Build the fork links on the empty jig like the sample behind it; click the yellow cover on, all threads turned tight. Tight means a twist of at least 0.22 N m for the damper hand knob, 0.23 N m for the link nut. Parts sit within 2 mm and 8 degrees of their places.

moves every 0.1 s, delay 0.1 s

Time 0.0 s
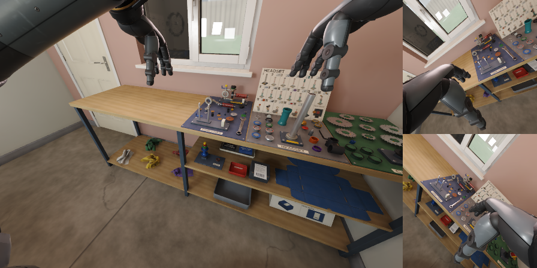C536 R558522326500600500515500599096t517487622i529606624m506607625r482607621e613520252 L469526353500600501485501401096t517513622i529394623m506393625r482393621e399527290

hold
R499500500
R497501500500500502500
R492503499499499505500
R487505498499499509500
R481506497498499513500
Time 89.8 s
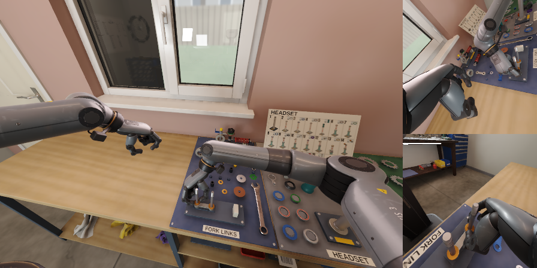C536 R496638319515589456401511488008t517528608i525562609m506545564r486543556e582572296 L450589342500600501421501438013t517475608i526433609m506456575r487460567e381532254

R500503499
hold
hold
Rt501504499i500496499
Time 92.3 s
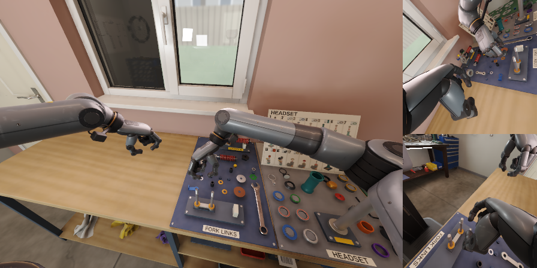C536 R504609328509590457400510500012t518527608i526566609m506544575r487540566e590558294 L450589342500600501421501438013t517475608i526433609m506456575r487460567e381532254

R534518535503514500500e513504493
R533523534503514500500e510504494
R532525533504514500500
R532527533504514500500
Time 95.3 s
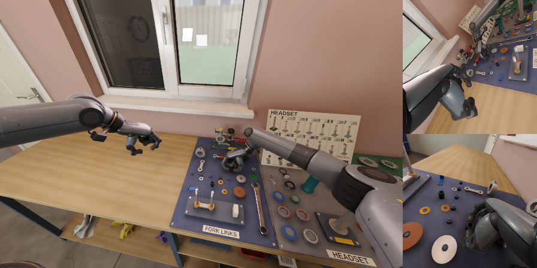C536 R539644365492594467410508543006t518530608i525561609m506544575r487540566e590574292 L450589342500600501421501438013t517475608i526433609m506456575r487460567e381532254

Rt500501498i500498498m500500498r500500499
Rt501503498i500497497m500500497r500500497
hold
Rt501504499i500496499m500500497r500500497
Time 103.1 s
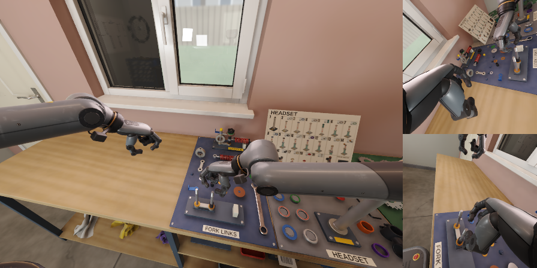C536 R509613319479595476432503573011t517527608i526566609m506544575r487540567e614548271 L450589342500600501421501438013t517475608i526433609m506456575r487460567e381532254

R494490544501514498500
R493498549502517497500e481502523
R494503548502518497500e481504522
R494506545502519497500e479506522
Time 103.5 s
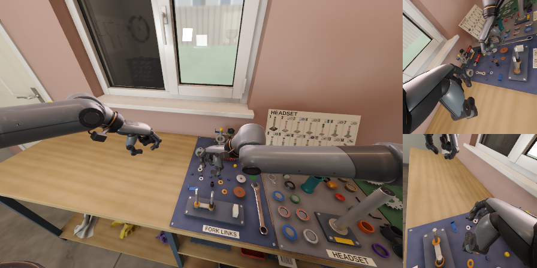C536 R507609340477596483452504588015t517524608i526568609m506544575r487540567e606547280 L450589342500600501421500438013t517475608i526433609m506456575r487460567e381532254

R495509542502519497500
R495510541502519497500
R494512541502519497500
R494514542502519497500
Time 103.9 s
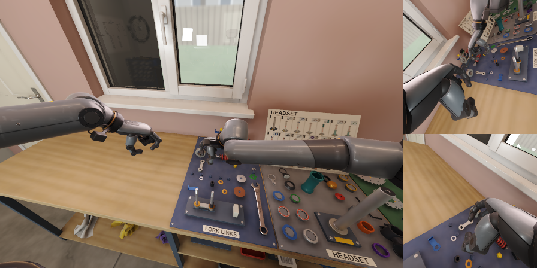C536 R504613359478597491478504597016t517524608i526568609m506544575r487540567e596551290 L450589342500600501421500438013t517475608i526433609m506456575r487460567e381532254

R494516543502519497500e467511520
R494518545501519497500e462512520
R493520547501518497500e457514519
R494522545501514497500
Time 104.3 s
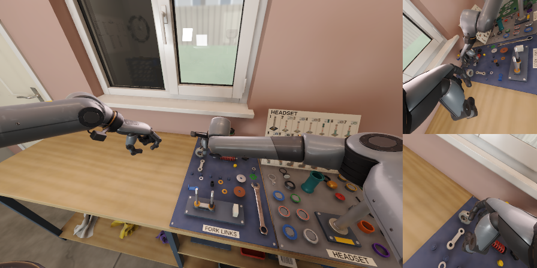C536 R501620379480598497505504600016t517524608i526568609m506544575r487540567e580557298 L450589342500600501421501438013t517475608i526433609m506456575r487460567e381532254

R495523540501509498500
R496521531501505499500
R498519519
R500513509
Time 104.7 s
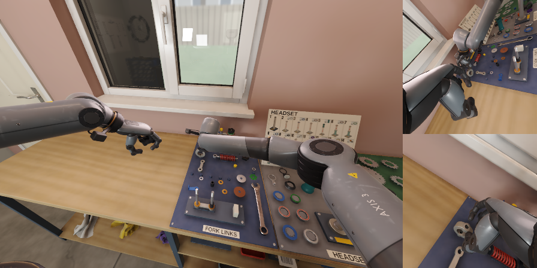C536 R500628391482598498514504599016t517524608i526568609m506544575r487540567e568562301 L450589342500600501421500438013t517475608i526433609m506456575r487460567e381532254

R500507503
hold
hold
hold
R501501499500501500500
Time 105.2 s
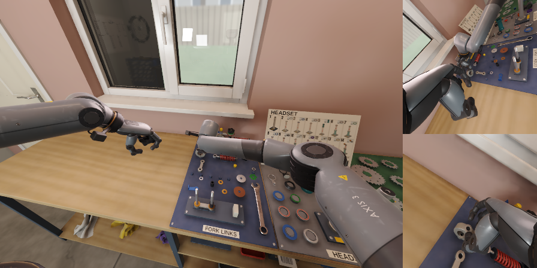C536 R499631393482598499514503599016t517524608i526568609m506544575r487540567e564565302 L450589342500600501421501438013t517475608i526433609m506456575r487460567e381532254

R502502498501502500500
R501504499
R500507500500500500500
R500508500
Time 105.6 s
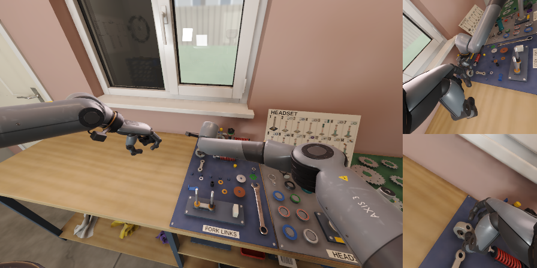C536 R500632393482598500516502599016t517524608i526568609m506544575r487540567e565565302 L450589342500600501421501438013t517475608i526433609m506456575r487460567e381532254

R500507499
R500506499
R500504500
R500502500
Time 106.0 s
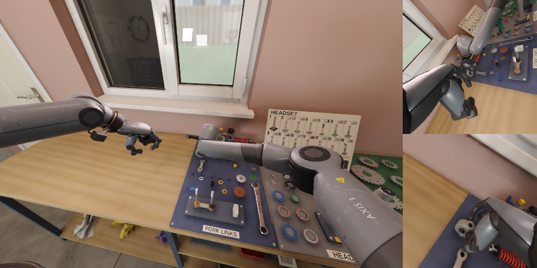C536 R500635393482598500516503599016t517524608i526568609m506544575r487540567e564567301 L450589342500600501421501438013t517475608i526433609m506456575r487460567e381532254

hold
Rt500503500i500497499
Rt500505500i499494499
hold
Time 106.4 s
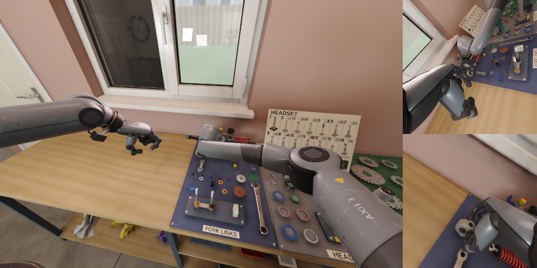C536 R500635393482598500516503599014t517525608i526567609m506544575r487540567e564568301 L450589342500600501421501438013t517475608i526433609m506456575r487460567e381532254

Ri499495500
Rt500502500i500500501
Rt501500499i500498499
Rt501503498i500495497m500500497r500500497
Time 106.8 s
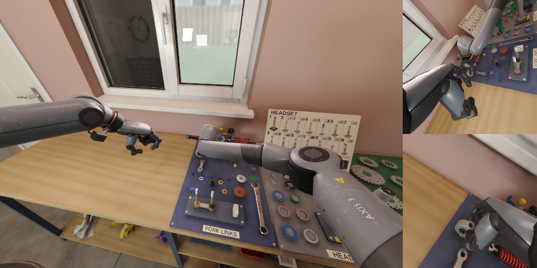C536 R500635393482598500516503599009t517528608i525563609m506544575r487540567e564568301 L450589342500600501421501438013t517475608i526433609m506456575r487460567e381532254

Rt501506497i499491495
Ri500493496m500500497r500500497
Rt501509497i499492497m500500497r500500497
Rm500500497r500500497
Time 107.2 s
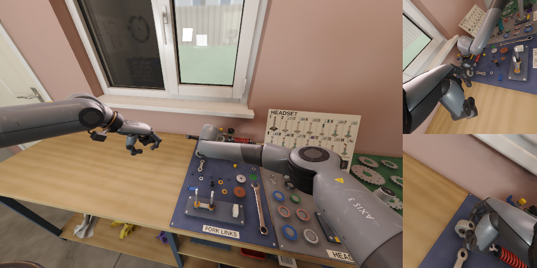C536 R500635393482598500516503599007t517529607i525561608m506544572r487540563e564568301 L450589342500600501421501438013t517475608i526433609m506456575r487460567e381532254

Ri499491497m500500497r500500497
Ri499491496m500500497r500500497
R500498500
R500492497m500500497r500501497
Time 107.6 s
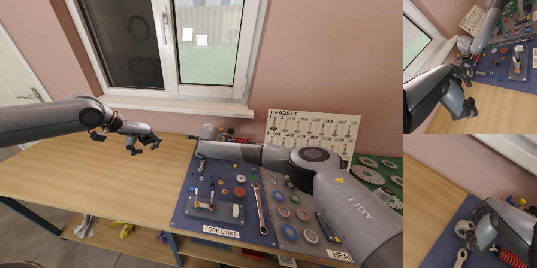C536 R500635393482598500516503599007t516529607i525561609m506544568r487540560e564568301 L450589342500600501421501438013t517475608i526433609m506456575r487460567e381532254

R500485491e510487500
R500478479m500500497e520481498
R499474466m500501498r500501499e527480496
R498471458e530480494
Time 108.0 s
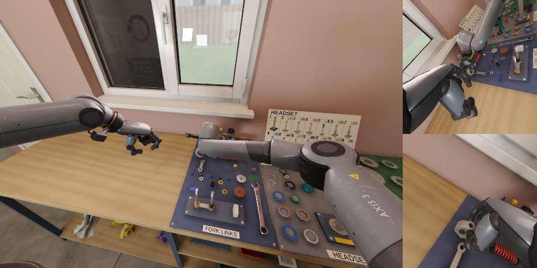C536 R499627384482598500516502599007t516529607i525561609m506544564r487541557e572561300 L450589342500600500421501438013t517475608i526433609m506456575r487460567e381532254

R498471454e527479492
R498472452499501500500e525480491 Le500500500
R498473451e523482490
R498474450e520485490
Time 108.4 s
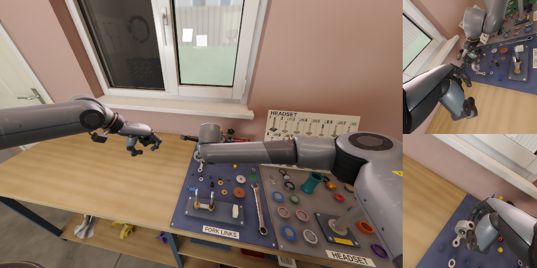C536 R499617367482598501517502599007t516529607i525561609m506545564r487542557e581555298 L450590342500600500421500438013t517475608i526433609m506456575r487460567e381532254

R498473451e515483491
R498476449499501499500e514483491
R498477448e509483492
R497479449e507486493
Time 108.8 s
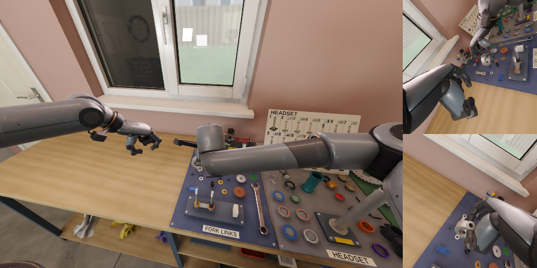C536 R498606345482598501518502598007t516529607i525561609m506545564r487542557e588547293 L450589342500600500421501438013t517475608i526433609m506456575r487460567e381532254

R497481449e505488494
R498488454e505489495
R498495461
R499503474
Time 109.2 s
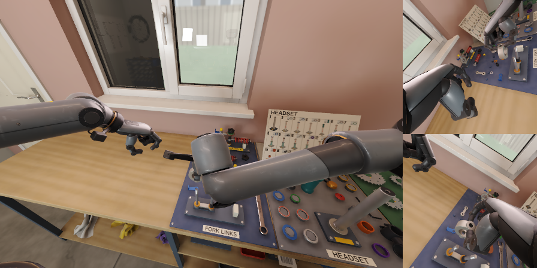C536 R497600325483599501518502598007t516529607i525561609m506545564r487542557e592542291 L450589342500600501421501438013t517475608i526433609m506456575r487460567e381532254

R499509485
hold
R500502499
hold
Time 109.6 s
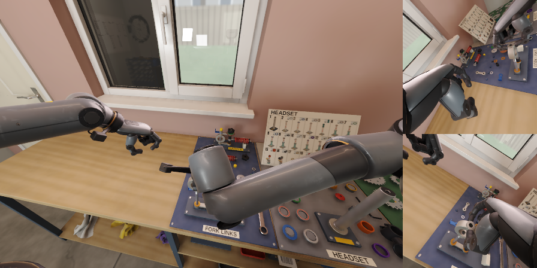C536 R497602319483599500518503598007t516529607i525561609m506545564r487542557e591543291 L450589342500600500421501438013t517475608i526433609m506456575r487460567e381532254

hold
R501500500501500500500
R501502500504500501500
R501503499504500502500
R500504499t502507498i499490495m500500499r500501500
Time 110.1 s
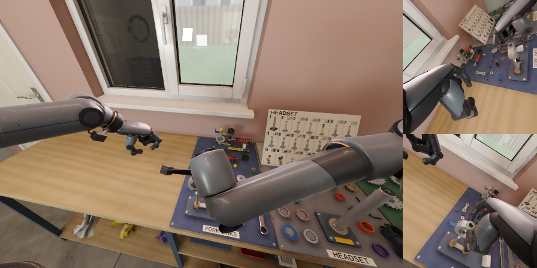C536 R497603319482598503517500598007t516529607i525561609m506545564r487542557e592543291 L450589342500600501421501438013t517475608i526433609m506456575r487460567e381532254

R500504499
R500505500
R500504500
hold
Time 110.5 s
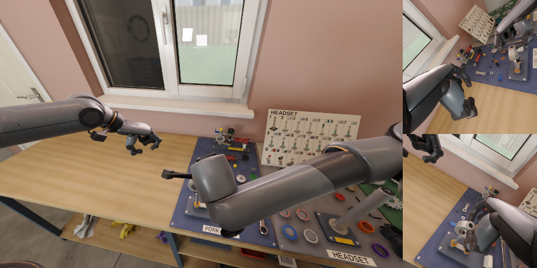C536 R497605319481598504518499598007t516529607i525561609m506545563r486543557e592545291 L450589342500600501421501438013t517475608i526433609m506456575r487460567e381532254

hold
hold
R500506499501499500500
R500514499
R500518499
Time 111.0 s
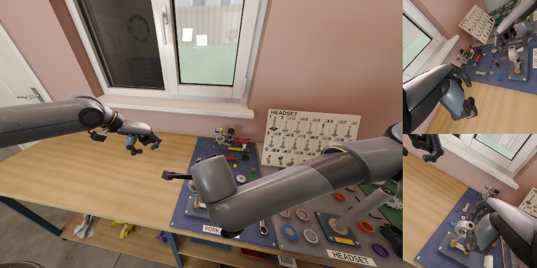C536 R497606319481598505517499599007t516529607i525561609m506545563r486543557e592546291 L450589342500600501421501438013t517475608i526433609m506456575r487460567e381532254

R500518500e497507503
R500518500
R500519499
R500519499
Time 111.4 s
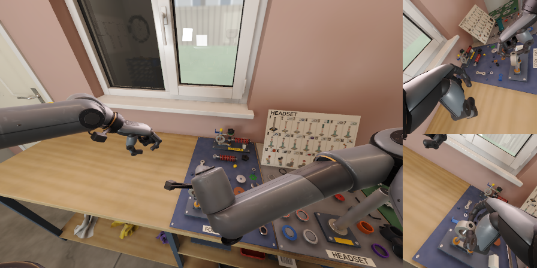C536 R497616319481598505517498599007t516529607i525561609m506545563r486543557e591552293 L450590342500600501421501438013t517475608i526433609m506456575r487460567e381532254

R500519499
R500519499
R500518499
R500517499e497506502
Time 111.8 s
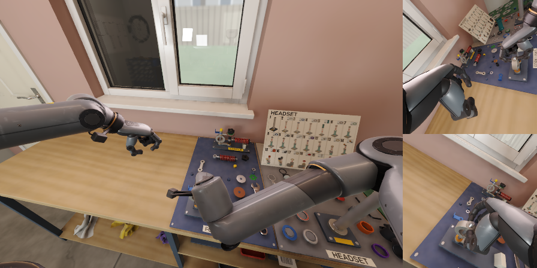C536 R497624319481598505517498599007t516529607i525561609m506545563r486543557e590557293 L450590342500600501421501438013t517475608i526433609m506456575r487460567e381532254

R500515499e498505502
R500508499
hold
hold
